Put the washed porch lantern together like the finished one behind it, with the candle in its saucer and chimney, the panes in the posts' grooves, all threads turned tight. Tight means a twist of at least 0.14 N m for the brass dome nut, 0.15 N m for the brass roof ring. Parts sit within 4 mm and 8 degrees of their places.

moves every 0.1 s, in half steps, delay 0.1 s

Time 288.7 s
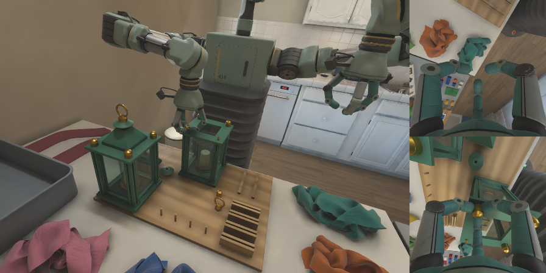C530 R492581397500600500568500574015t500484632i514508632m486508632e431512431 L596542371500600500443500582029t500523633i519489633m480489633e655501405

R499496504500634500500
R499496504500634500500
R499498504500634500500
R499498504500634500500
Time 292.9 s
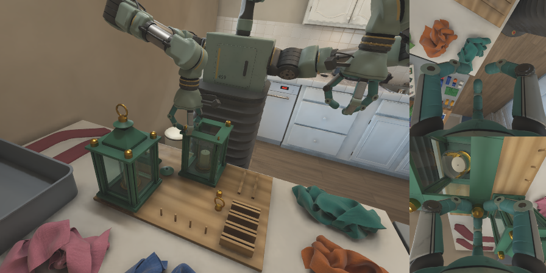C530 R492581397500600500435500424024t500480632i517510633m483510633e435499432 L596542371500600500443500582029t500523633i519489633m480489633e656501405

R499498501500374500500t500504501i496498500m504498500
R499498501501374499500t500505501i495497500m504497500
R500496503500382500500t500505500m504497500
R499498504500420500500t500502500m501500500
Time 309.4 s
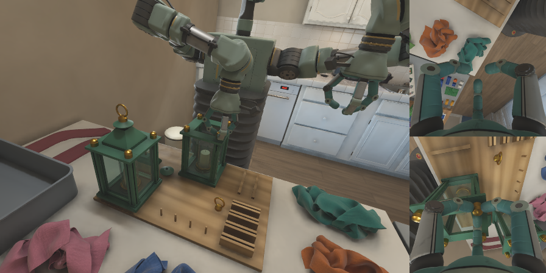C530 R518578387493600494414491449015t500484631i514507632m487507632e460500418 L596542371500600500443500582029t500523633i519489633m480489633e655501405

hold
R499500501500504500500t500502499i497497498m503498499
R499500501500508500500t500499500i499500500m501500500
Rt500498500i501501500m499501500
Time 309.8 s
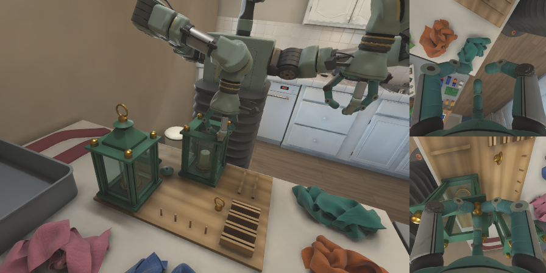C530 R518578386493600495413492451016t500483631i514507632m486507632e460500418 L596542371500600500443500582029t500523633i519489633m480489633e655501405

Rt500497500i502502500m497501500
R500504503505498494500i502501500m497501500
R497506503509494487500i502501500m498501500
R497504503509494487500
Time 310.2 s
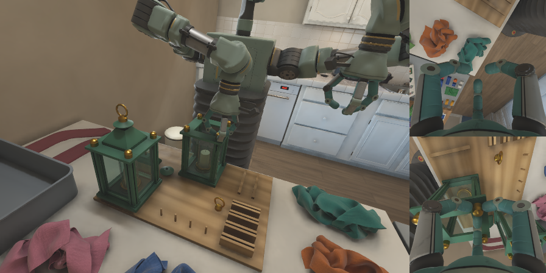C530 R518579387495600497413494451021t500481631i516509632m484509632e460501417 L596543371500600500443500582029t500523633i519489633m480489633e655501405

hold
Rt500500501i501501500m499501500
Rt500499501
hold
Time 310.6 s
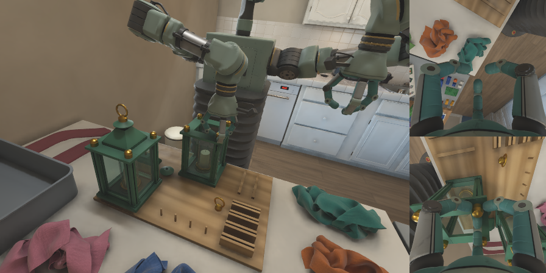C530 R518580387500600500414500449023t500480632i517509632m483509632e457503418 L596542371500600500443500582029t500523633i519489633m480489633e655501405

R500498503500494500500
R497498503500462500500
R497498503500424500500
R497498503500392500500
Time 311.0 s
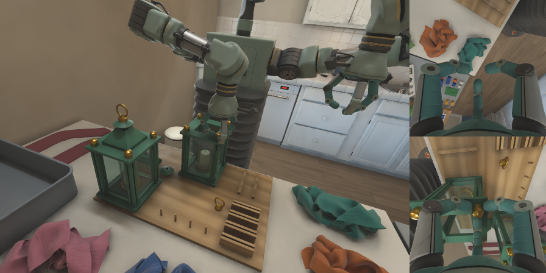C530 R518580387500600500421500438024t500480632i517510632m482510632e458503418 L596542371500600500443500582029t500523633i519489633m480489633e655501405

R500496503500378500500
R500498503500372500500
R500498503500370500500t500504500i497498500m503498500
R499498504500370500500t500505500i496498500m504498500
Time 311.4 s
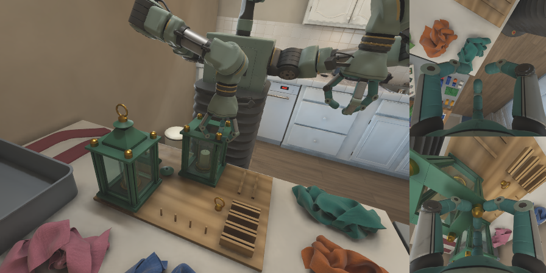C530 R518580387500600500485500401024t500480632i517510632m483510632e458501418 L596542371500600500443500582029t500523633i519489633m480489633e655501405

R499496504500378500500
R499496504500416500500t500499500i496498500m504498500
R499498501500466500500t500500499i498499499m502499499
R499498501500534500500t500503498i496497497m505498497e501512496
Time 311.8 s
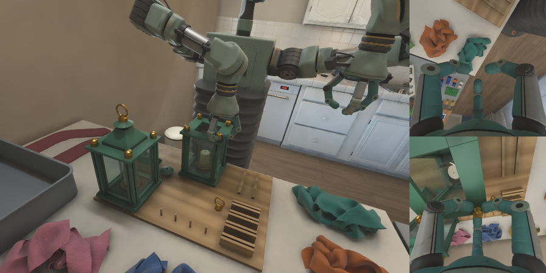C530 R518580387500600500549500413018t500482632i514508633m485508633e459499418 L596542371500600500443500582029t500523633i519489633m480489633e655501405

R499498501500588500500m504499497
R499498504500622500500i495498497m504498497
R499498504500632500500m504497497
R497498503500634500500t500504498i494499496m505496496
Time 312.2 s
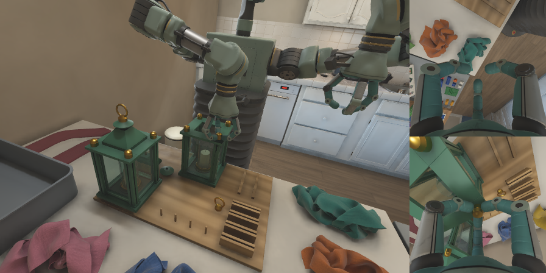C530 R518580387500600500498500400016t500484632i514507632m486508632e459501418 L596542371500600500443500582029t500523633i519489633m480489633e655501405

R497498503500634500500i493498496m506496496
R497496503499634501500t500505497i492498495m506495495
R499496504499634501500
R499496504497634500500
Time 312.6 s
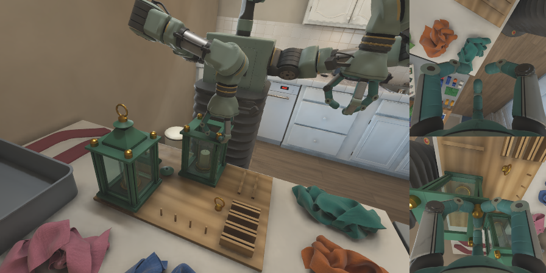C530 R518580387499600500418500443015t500484632i514507632m486508632e458503418 L596542371500600500443500582029t500523633i519489633m480489633e655501405

R499496504499634499500m506496496
R497496503499634499500t500504498e494524495
R499496504500634500500
R499496504500634500500
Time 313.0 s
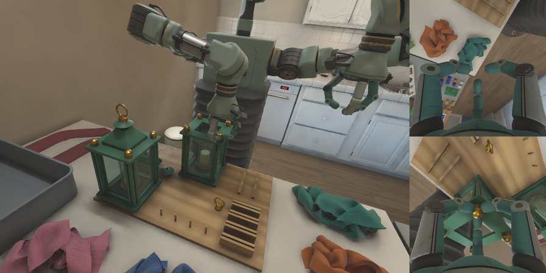C530 R518580386500600500401500513015t500484632i514507632m486508632e457506417 L596542371500600500443500582029t500523633i519489633m480489633e655501405

R499496504500634500500
R499496504500634500500
R499496504499634501500
R499496504499634501500
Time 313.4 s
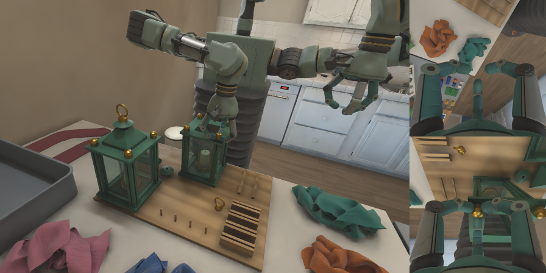C530 R518580387500600500452500588015t500484632i514507632m486508632e456510417 L596543371500600500443500582029t500523633i519489633m480489633e655501405

R500496503499632501500
R500496503499634499500t500504497i492499496m506495496
R500498503499634499500e500534494
R500496503499634499500
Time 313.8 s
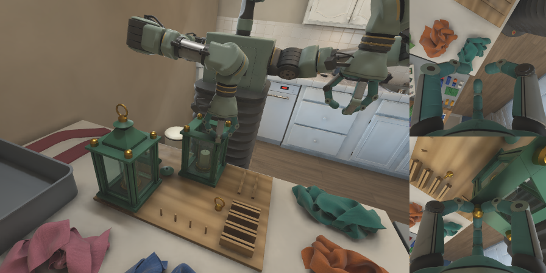C530 R518580387500600500533500594015t500484631i513508632m486508632e455514416 L596542371500600500443500582029t500523633i519489633m480489633e655501405

R500498503500634500500
R500496503500634500500
R500496503500634500500
R500496503500634500500
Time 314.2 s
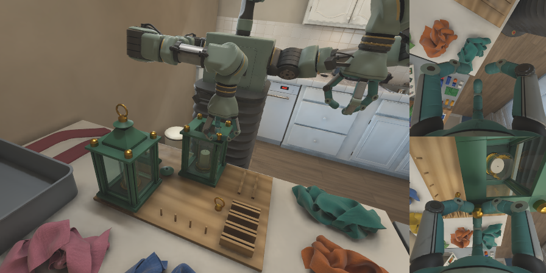C530 R518580387500600500592500539015t500484631i513508632m486507632e454520416 L596542371500600500443500582029t500523633i519489633m480489633e655501405

R500496503500634500500
R500496503500634500500
R499498501500626500500
R499496501499586501500
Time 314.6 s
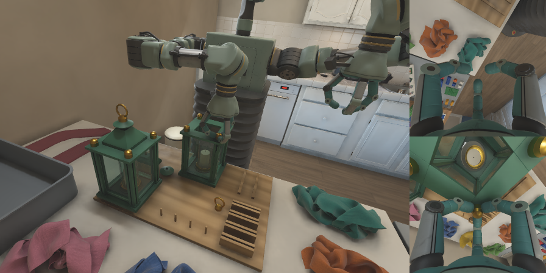C530 R518580387500600500594500467015t500484631i513508632m486507632e454524415 L596542371500600500443500582029t500523633i519489633m480489633e655501405

R499496501499542501500
hold
hold
hold
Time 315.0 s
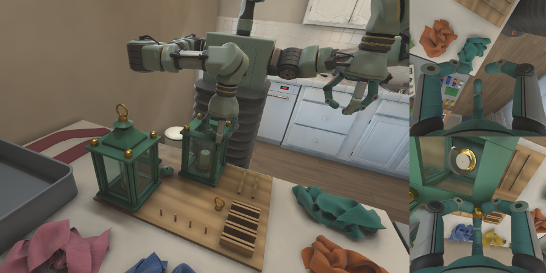C530 R518580387500600500581500442015t500484631i513508632m486507632e455527415 L596542371500600500443500582029t500523633i519489633m480489633e655501405

R499496501500504500500t500502499i496499498m504498498
R499496501500506500500t500499500i499500500m501500500
R499496501500502500500t500498500i501501500m499501500
R499498501500488500500t500497500i502502500m497501500
R499498504500448500500
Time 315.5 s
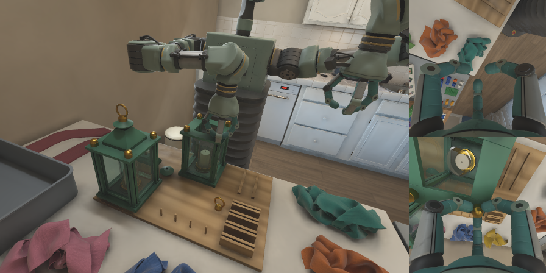C530 R518580387500600500580500440019t500482632i515508633m485508633e455527415 L596542371500600500443500582029t500523633i519489633m480489633e655501405

R499498504500406500500e499482501
R499498504500378500500i502501500m499501500
R499498504500370500500
R497496503500368500500m499501500
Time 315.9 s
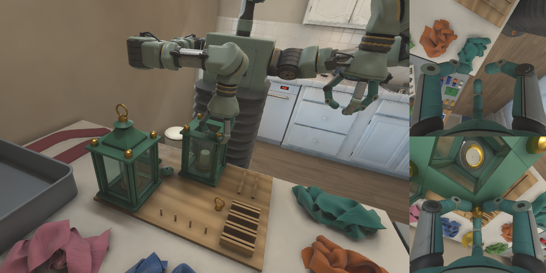C530 R518580387500600500599500483022t500480632i516510632m483509632e454524415 L596543371500600500443500582029t500523633i519489633m480489633e655501405

R497496503501368501500t500499501
R497496503501368501500i501500500m500501500
R500498503500370500500m500501500
R500498503501368499500
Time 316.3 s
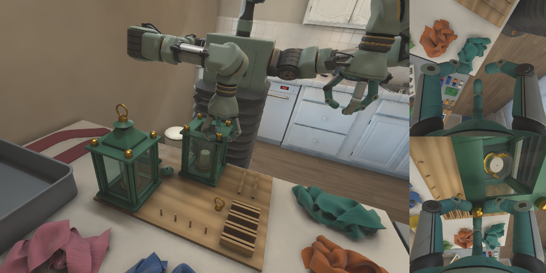C530 R518580387499600500572501569025t500480633i517510632m482510632e455516416 L596542371500600500443500582029t500523633i519489633m480489633e655501405

R499498504500368500500
R499496504500368500500
R499496504500368500500
R500496503500368500500
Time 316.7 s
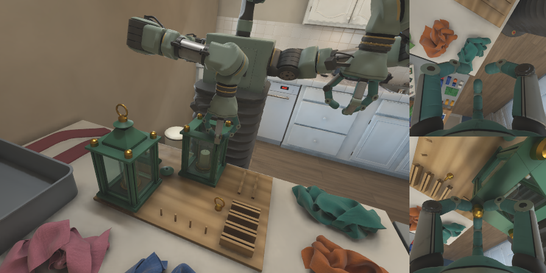C530 R518580387500600500509500600025t500479633i518510632m482510633e455513416 L596542371500600500443500582029t500523633i519489633m480489633e655501405

R499498501500368500500
R497498503500368500500
R497498503500368500500
R499496504500368500500
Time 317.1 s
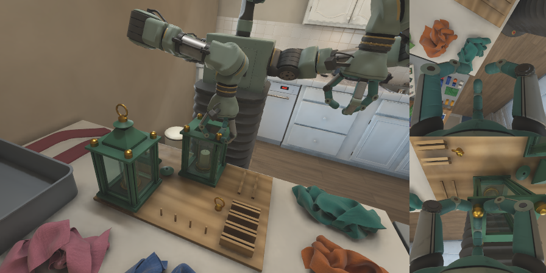C530 R518580387500600500425500567025t500479633i518510632m482510633e456507417 L596542371500600500443500582029t500523633i519489633m480489633e655501405

R499496504500368500500
R500496503500368500500
R499498501500368500500
R499498501500368500500
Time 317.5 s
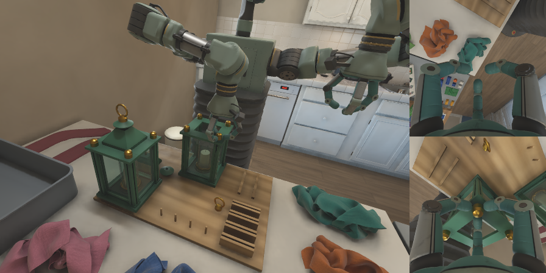C530 R518580387500600500400500500025t500479633i518510632m482510633e457505418 L596542371500600500443500582029t500523633i519489633m480489633e655501405

R497498503500368500500
R497496503500368500500
R499496504501368501500
R500496503501368501500
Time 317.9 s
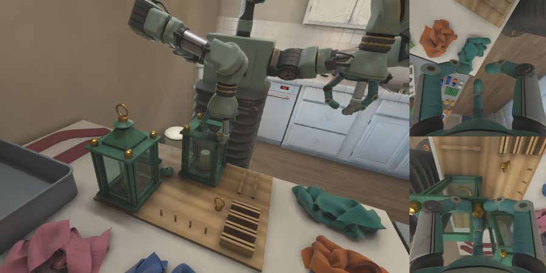C530 R518580386500600499440500420025t500479633i518510632m482510633e458502418 L596542371500600500443500582029t500523633i519489633m480489633e655501405

R500498503500368500500t500505500i497498500m504498500
R499498501500368500500i496498500
R499498504500376500500t500505500i496498500m504498500
R499498504500414500500t500499500i496498500m504497500
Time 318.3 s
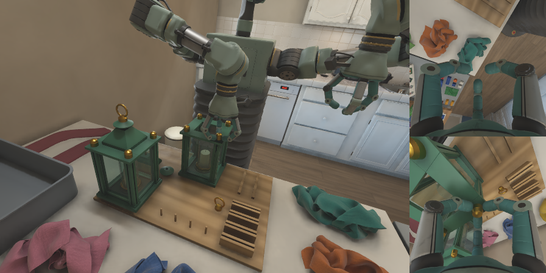C530 R519580386500600500508500400020t500483633i516509633m485509633e459500418 L596542371500600500443500582029t500523633i519489633m480489633e655501405

R497498503500466500500t500500499i500499500m501500500
R499498501500534500500t500502498i497498498m504499497
R500498503500588500500t500505497i494496495m507497495e497516494
R500498503500622500500t500505497i493496495m507496495
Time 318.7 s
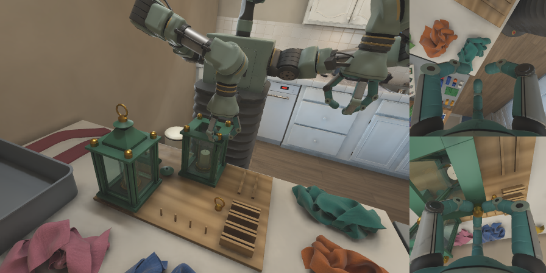C530 R518580386500600500537500407018t500483633i515508633m486508633e459499419 L596542371500600500443500582029t500523633i519489633m480489633e655501405

R499496504500632500500t500504498i494498497m505497497
R500496503499634499500t500504498i494498497m506497497
R500496503499634499500i493497496m506496496
R500496503499634499500t500505497i492496495m507496495
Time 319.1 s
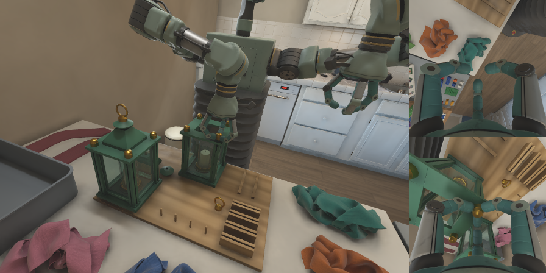C530 R518580387500600500451500413016t500484632i514508632m486508632e458503418 L596542371500600500443500582029t500523633i519489633m480489633e655501405

R500496503500634500500
R500496503500634500500
R499496501499634501500
R499496501499634501500
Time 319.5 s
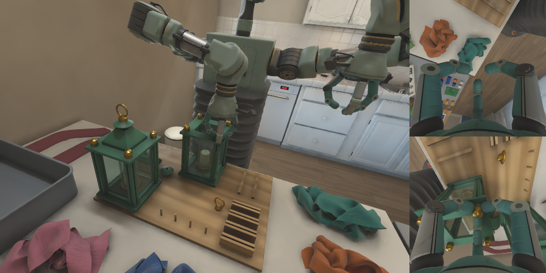C530 R518580387500600500405500468015t500484632i514508632m486508632e457504417 L596542371500600500443500582029t500523633i519489633m480489633e655501405

R499496501499634501500
R499496501499634499500
R497496503499634499500
R497496503499634499500e493526496
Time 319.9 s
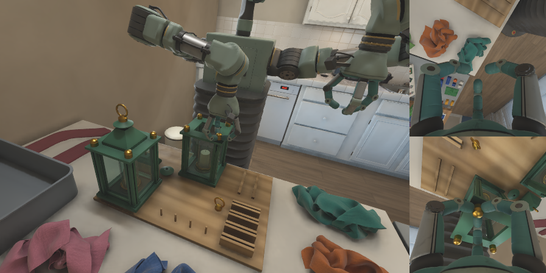C530 R518580387500600500418500558015t500484632i514508632m486508632e456508417 L596542371500600500443500582029t500523633i519489633m480489633e655501405

R497496503500634500500
R500496503500634500500
R499496504500634500500
R499496504500634500500
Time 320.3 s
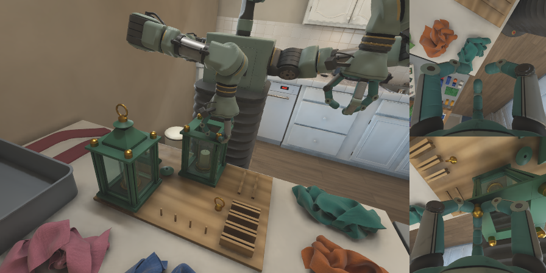C530 R518580387500600500478500598015t500484632i514508632m486508632e455511416 L596542371500600500443500582029t500523633i519489633m480489633e655501405

R499496504500634500500
R499496504500634500500
R499496504500634500500
R499496504500634500500e503536494
